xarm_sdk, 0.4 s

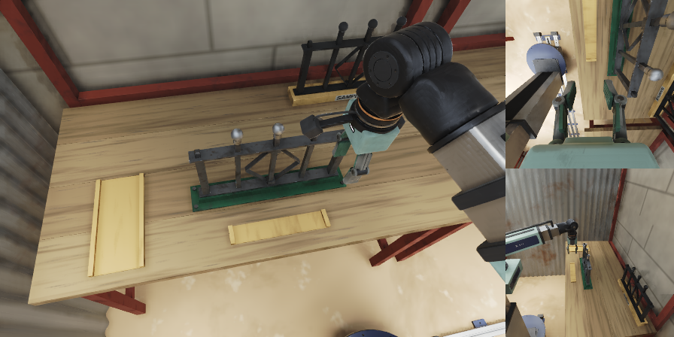R 226 -494 311, 0 -1 -100, 0 -100 1, 48. Base. Camera 461 -245 761, -12 -51 -85, -98 19 3
arm.set_servo_cartesian([225.9, -494.4, 311.5, 179.5, 0.0, 0.3])
arm.set_gripper_position(424)
base.move(0.0, 0.0, 0.0)

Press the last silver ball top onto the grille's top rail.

arm.set_servo_cartesian([225.9, -478.6, 312.5, 179.7, -0.1, 0.3])
